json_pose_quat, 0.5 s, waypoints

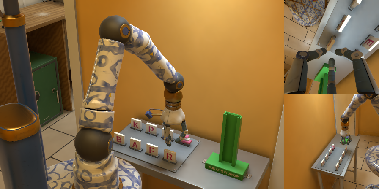R 447 57 100, 0 0 -100, 95 32 0, 26, tips 0 -24 145, 17 9 144, -17 9 144. Camera -435 -804 940, 57 68 -46, 76 -65 -1
{"arm": {"position": [0.447, 0.057, 0.100], "rotation": [0.001, 0.583, 0.813, 0.002], "gripper": 0.026, "thumb": [0.000, -0.024, 0.145], "index": [0.017, 0.009, 0.144], "middle": [-0.017, 0.009, 0.144]}}

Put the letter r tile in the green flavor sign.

{"arm": {"position": [0.448, 0.058, 0.095], "rotation": [0.003, 0.582, 0.813, 0.003], "gripper": 0.036, "thumb": [0.000, -0.026, 0.147], "index": [0.023, 0.013, 0.147], "middle": [-0.023, 0.013, 0.147]}}
